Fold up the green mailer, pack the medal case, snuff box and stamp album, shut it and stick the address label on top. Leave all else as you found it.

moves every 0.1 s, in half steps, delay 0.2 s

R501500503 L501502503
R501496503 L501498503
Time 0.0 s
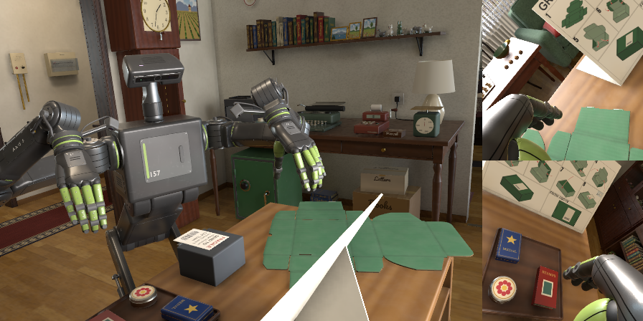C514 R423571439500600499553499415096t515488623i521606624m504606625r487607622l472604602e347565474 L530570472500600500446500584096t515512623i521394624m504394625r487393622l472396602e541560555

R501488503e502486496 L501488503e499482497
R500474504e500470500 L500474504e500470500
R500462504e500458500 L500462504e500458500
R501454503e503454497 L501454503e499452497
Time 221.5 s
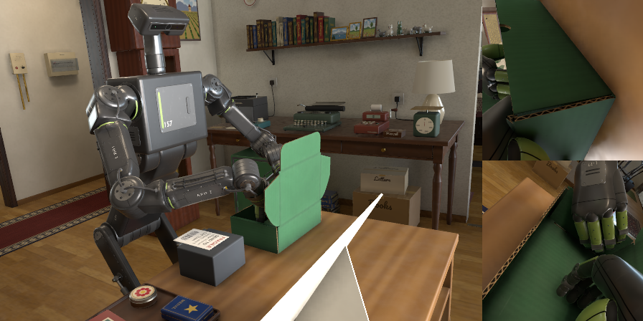C514 R517617503501600499564500577047t514516624i521578625m504578625r488578621l472580610e431580485 L546614531568563462553493584005t510464622i520444623m504443623r488442622l473440609e521586642

Lt499519500
Rt506501501 Lt499519500
Lt499514501
Lt499509500
Lt501500501
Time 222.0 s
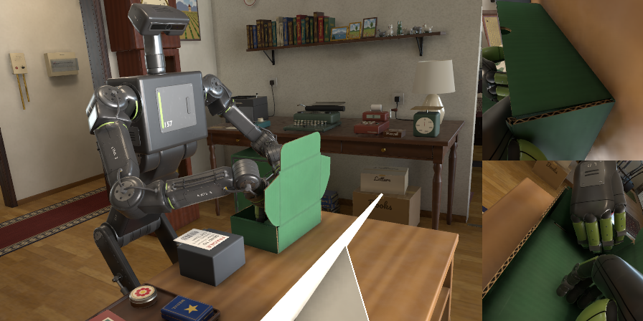C514 R517617503501600499564500577047t514516624i521578625m504578625r488578621l472580610e430580485 L545615530566565461555494583019t509481622i520448621m504445622r488442622l473440609e522585642

hold
hold
hold
Rm500501500
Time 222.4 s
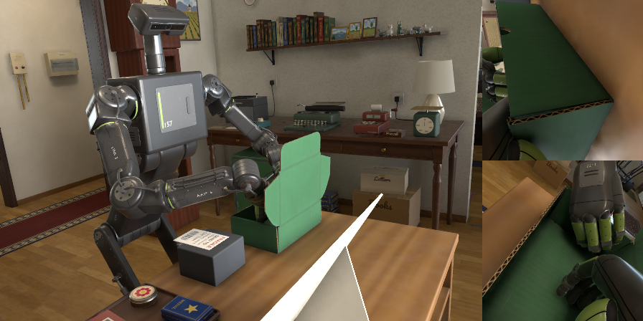C514 R517617503501600499564500577046t515517624i521578625m504577625r488578621l472580610e431580485 L545616530566565461555494583025t509487623i520449621m504445622r488442622l473440609e522585642

hold
hold
R496494500t506492500i500507500m500507500r500507500l500507500 L504522502i500503499
R496466500504502502500t507477499i500519500m500519500r500517500l500517496 L502512501i500501500
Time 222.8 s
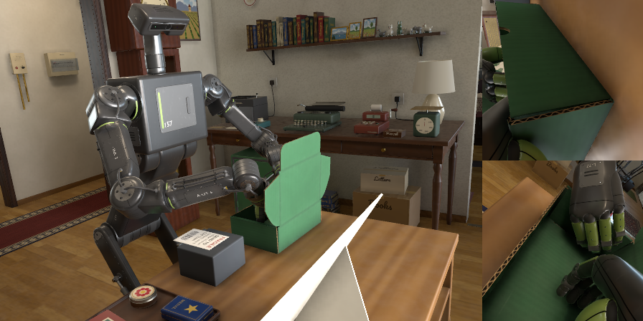C514 R517617503501600499564500577046t515517625i521578625m504578625r488578621l472580610e431580485 L545616530566565461555494583023t510485623i520448621m504445622r488442622l473440609e522585642

R498438499t500476499i500518501m500520500r500517500l500518495 L500496500t500501500i500499500m500499500r500499500l500499500
R496428498500502500500t496485499i500512500r500513500 L498478499t500504500i500497500m500496500r500496500l500496500
R494422498t495496500i500505500r500507500 L493450501t500506500i500494500m500493501r500493500l500493500
R488426493500502500500 L489430506t503513500i500474502m500477502r500477500l500478500
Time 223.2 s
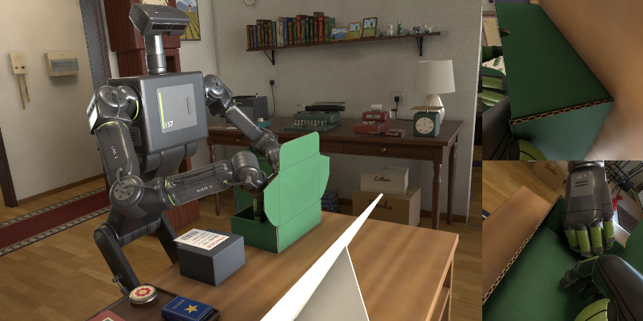C514 R517610503500600500565500576082t520497624i521594626m504595626r487593622l472596606e431578483 L545615530566565462555493583025t510485623i521447622m504445622r488442622l473440609e522585642

R464444472500500500500 L486424512t504507501i500475503m500479502l499482501
R442462447500498500500t499501500 L489422517t504499501i500482502m500483501l500486500
R430478434500496500500 L493418527497500497500t503493501i500493501r500494500l500494499
R428486429502494501500 L497416538495502496500r500498500
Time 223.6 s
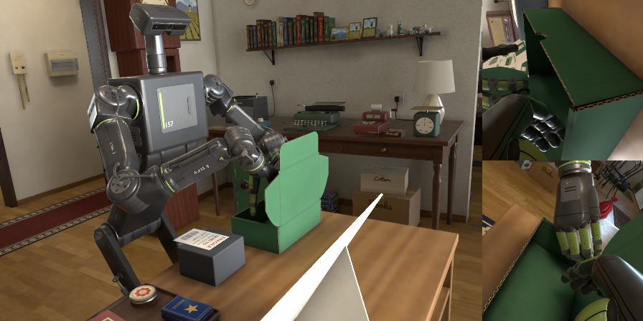C514 R513594500500600500566500575091t516493624i521600626m504599625r487600622l472600605e430573478 L543602531568562460555493584057t512497623i521425624m504425624r488422622l473421610e524583643

R429490427502494501500 L504420552492504494500
R429492425500496500500 L512428564490504494500i500499500
R434496425498494499500 L518436570489504491500e503440586
R440498421496494498500 L520440571487506490500
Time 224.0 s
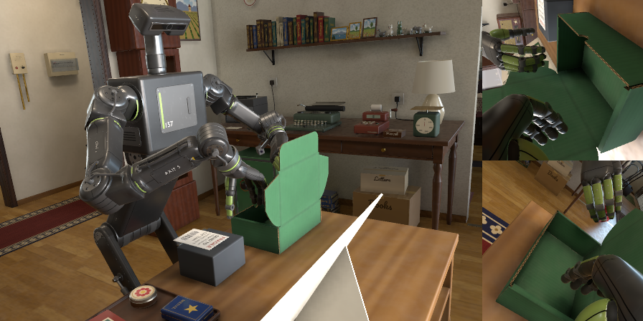C514 R498590484500600500563500578091t515494624i521600626m504599625r487600622l472600605e416569472 L543583539569558457556495583057t515490624i521418625m504418625r488417622l473415609e529575650

R449502416492492492500 L518452562488506493500
R457506411486492486500 L514466549492504494500
R467508408480492481500 L508484527495500496500
R474508411475490477500 L501496509
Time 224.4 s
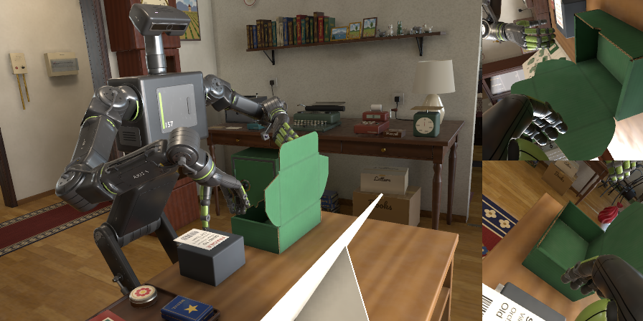C514 R485589467503600497559500581091t515494624i521600626m504599625r487600622l472600605e405565468 L547569554571549449559499581057t515490624i521417625m504418625r488417622l473415609e528559670

R478510413473490476500
R479510411475492477500 L500502500500500500500
R476512408481494479500
R471518408483494484500
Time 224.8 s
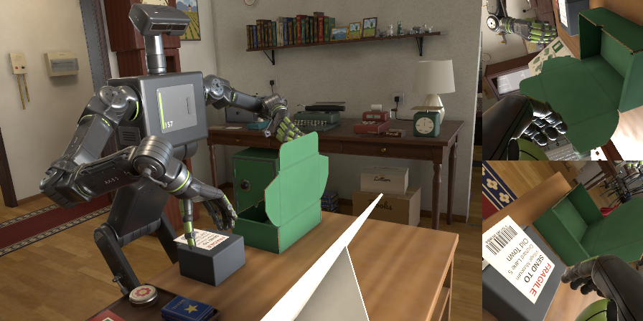C514 R479591446520596482554505584091t515494624i521600626m504599625r487600622l472600605e398563468 L549567557571547448559500581057t515490624i521417625m504418625r488417622l473415609e527554675

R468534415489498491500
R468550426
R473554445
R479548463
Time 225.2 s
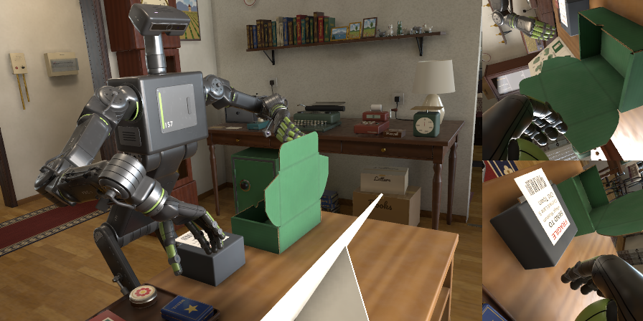C514 R474595426532590472551508586091t515494624i521600626m504599625r487600622l472600605e397561467 L549567557571547448559500581057t515490624i521417625m504418625r488417622l473415609e527554675

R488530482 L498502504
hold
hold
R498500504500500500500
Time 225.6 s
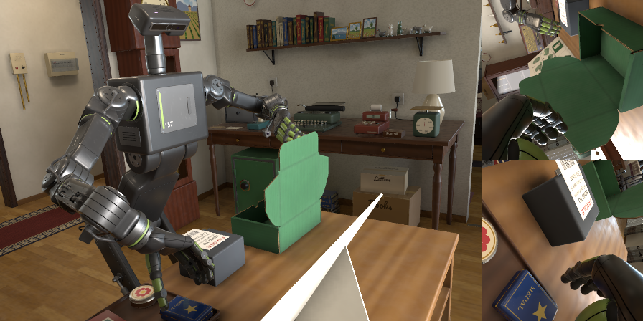C514 R469604416532590472551508586091t515494624i521600626m504599625r487600622l472600605e401561467 L549567557571547448559500581057t515490624i521417625m504418625r488417622l473415609e527554675

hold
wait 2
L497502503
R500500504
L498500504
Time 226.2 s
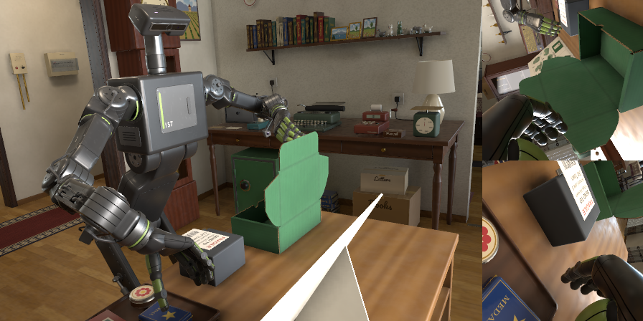C514 R469604417532590472551508586091t515494624i521600626m504599625r487600622l472600605e401562467 L549567557571547448559500581057t515490624i521417625m504418625r488417622l473415609e527554675

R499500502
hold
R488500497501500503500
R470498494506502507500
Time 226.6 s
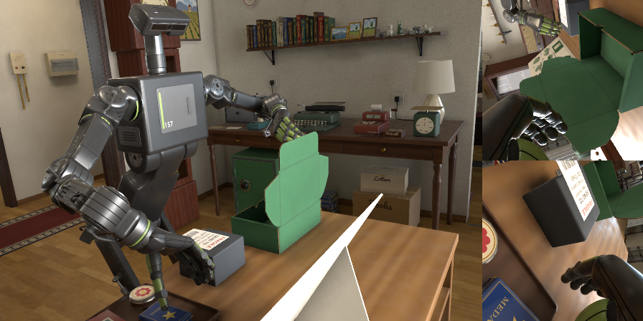C514 R469604417532590472551508585091t515494624i521600626m504599625r487600622l472600605e400562467 L548566557571547448559500581057t515490624i521417625m504418625r488417622l473415609e527554675

R457496489509504510500
R457498489511502511500
R466498492508502508500
hold
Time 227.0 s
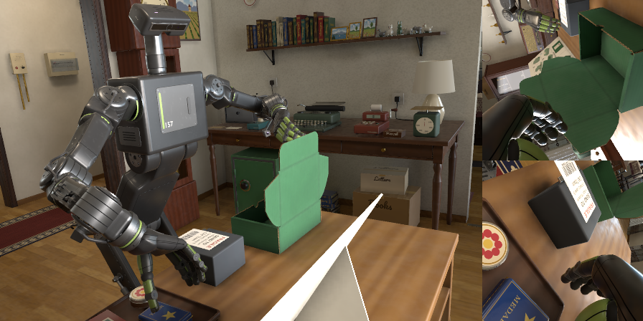C514 R464604415528593475552507585091t515494624i521600626m504599625r487600622l472600605e400560466 L548566557571547448559500581057t515490624i521417625m504418625r488417622l473415609e527554675

hold
hold
hold
R502524501t500506500i500495500m500494500r500495500l500495502
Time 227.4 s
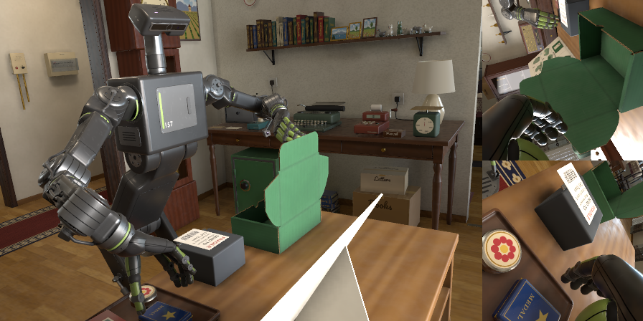C514 R459604414524594478553506585091t515494624i521600626m504599625r487600622l472600605e400558465 L548566557571547448559500581057t515490624i521417625m504418625r488417622l473415609e527554675

R502548501t500512500i500489500m500488500r500489500l500490504
R502556501t500512500i500490500m500488500r500489500
R499548502t500511500i500490500m500488500r500489500l500489502
R499530502t500512500i500490500m500488500r500489500l500492501
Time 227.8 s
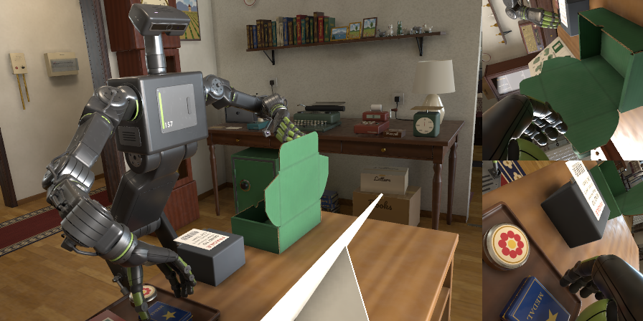C514 R460610414524594478553506585073t515503625i521591626m504591625r487592622l472593608e402560466 L548566557571547448559500581057t515490624i521417625m504418625r488417622l473415609e527554675

Ri500490500m500495500r500490500l500494500
Rt500498500i500496500m500495500r500495500l500495500 L498502504
Rt500499500i500500499m500499500r500495500l500494500
Rt500508499i500497499m500498499r500499500
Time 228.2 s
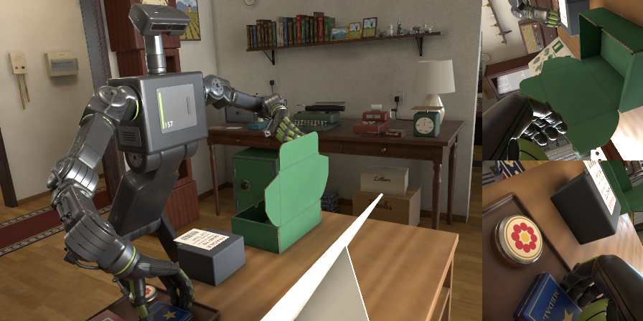C514 R460615414525594478553506585054t515512625i521581626m504581626r487580622l473583609e404561466 L548566557571547448559500581057t515490624i521417625m504418625r488417622l473415609e527554675

Rt501518498i500493499m500498499r500498499
Rt501521497i500490499m500495499r500497499
Rm500494499
Rt500520497i500488499m500491499l500498500
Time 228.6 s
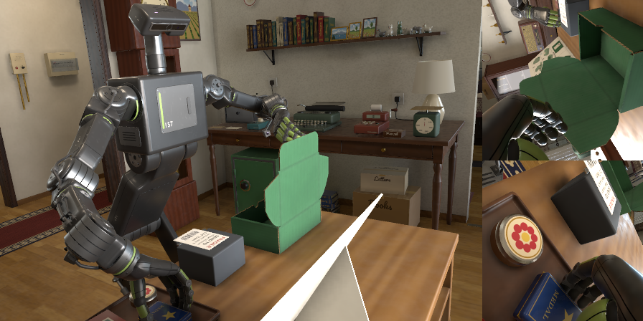C514 R460615414524594478553506585052t516513624i521580625m504580625r487579622l473578609e404561466 L548566557571547448559500581057t515490624i521417625m504418625r488417622l473415609e527554675

hold
Rl500498500
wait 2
R499470502
R498438504
R502416512
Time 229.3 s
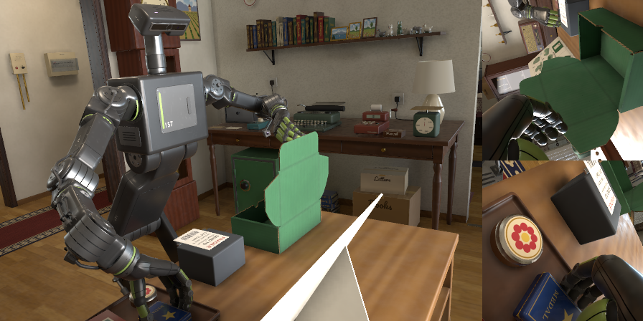C514 R460615414524594478553506585051t516513624i521579625m504579626r487578621l473575609e404561466 L548566557571547448559500581057t515490624i521417625m504418625r488417622l473415609e527554675

R509412525500502500500t499519497m501493498
R522424550500504500500
R533446572500504500500
R539468588502504501500e468508508
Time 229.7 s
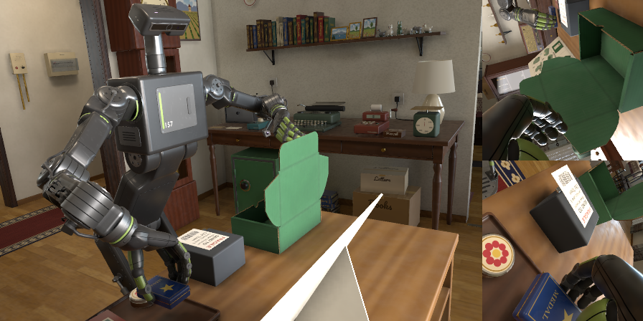C514 R461599417524594478553506584051t516513624i521579625m504579626r487578621l473575609e398558465 L548566557571547448559500581057t515490624i521417625m504418625r488417622l473415609e527553675

R543484594502506501500
R544494597
R545496595501504498500
R545496595501504498500
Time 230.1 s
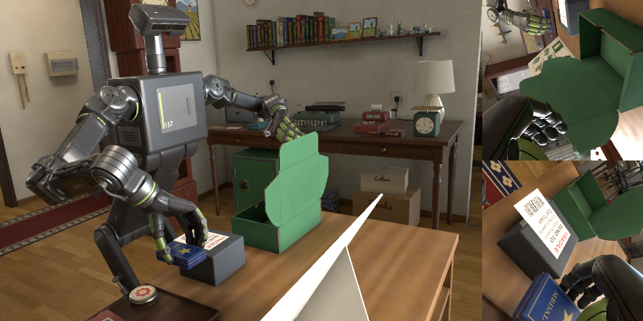C514 R469591434522595477556507582051t515513624i521579625m504578625r487578621l473575609e391560467 L548567557571547448559500581057t515490624i521417625m504418625r488417622l473415609e527554675

R545498595500504500500
R546500593
R550500593
R553498591501502498500
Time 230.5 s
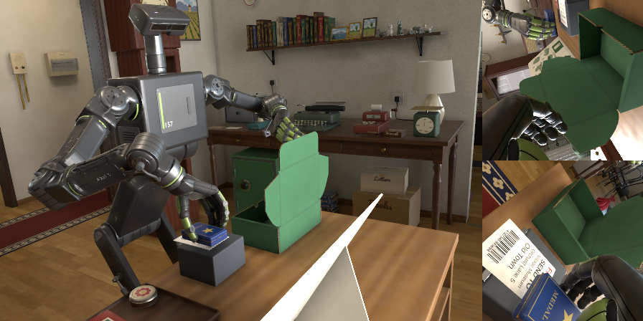C514 R479590454522594476559507580051t515513624i521579625m504578625r487578621l473575609e391565470 L548567557571547448559500581057t515490624i521417625m504418625r488417622l473415609e527554675

R554498590
R555500586
R560502584
R564502581
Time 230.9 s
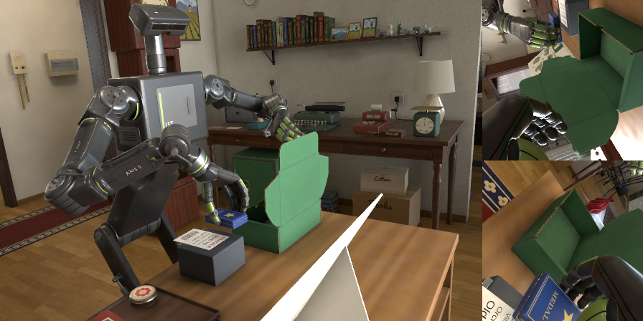C514 R491589474522594475560507580051t515513624i521579625m504578625r487578621l473575609e400570471 L549567557571547448559500581057t515490624i521417625m504418625r488417622l473415609e527554675

R565502579
R565504579
R565506579
R565508577
